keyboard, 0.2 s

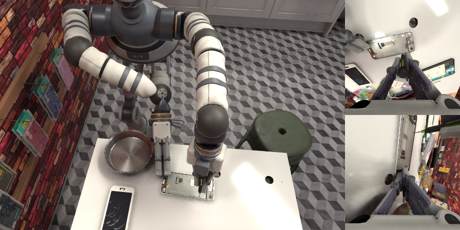R -15 722 314, 5 56 -83, 4 -83 -55, 0. L 91 655 254, 0 98 -17, 94 -6 -33, 11. Camera 745, 2 81 59, 100 -2 0

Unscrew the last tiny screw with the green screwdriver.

L> r1 w1 e23 l4 x10
